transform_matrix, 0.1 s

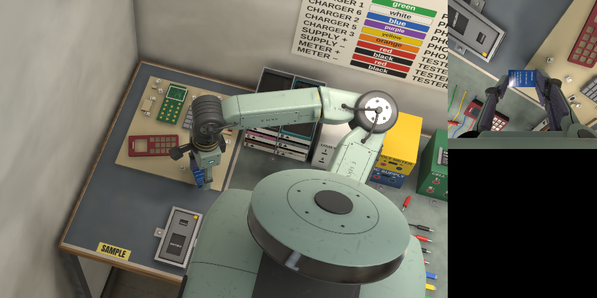R 440 270 69, -5 1 -100, 83 56 -3, 52. Base. Camera -330 93 1525, 50 9 -86, 26 -97 5
matrix: -0.557 0.829 -0.046 0.440 0.830 0.558 0.007 0.270 0.032 -0.034 -0.999 0.069; gripper: 0.052
base: 0.000 0.000 0.000

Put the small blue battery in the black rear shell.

matrix: -0.323 0.946 -0.033 0.386 0.946 0.324 0.005 0.276 0.015 -0.029 -0.999 0.069; gripper: 0.048
